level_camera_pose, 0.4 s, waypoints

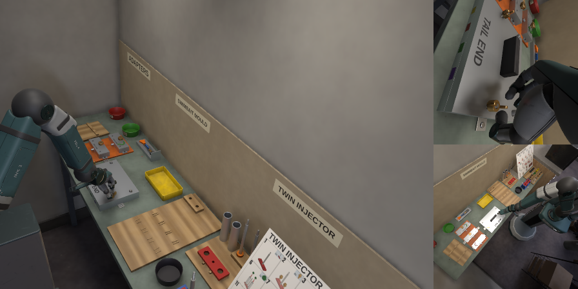R -307 1008 1047, 39 92 1, -9 3 100, 12, tips 17 27 106, 17 66 108, 6 43 72. Base. Camera 1069, 7 57 82, 99 -12 0
R423752512539592501491503600012t500500500i500500500m500500500 B500500500

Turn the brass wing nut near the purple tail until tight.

R423746512539592501491503600012m500500502
